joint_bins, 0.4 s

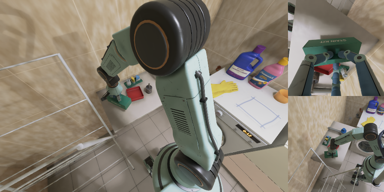R joints -17 20 108 -9 36 22, 475 133 123, 17 0 -98, 98 2 17, 19, tips 0 -17 146, 14 7 145, -17 10 147. Torso joints 285. Base. Camera 36 174 667, 52 -29 -80, -49 -87 0

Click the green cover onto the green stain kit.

154 133 103 157 148 32 7 128 128 128 127 127 128 129 127 127 128 128 128 128
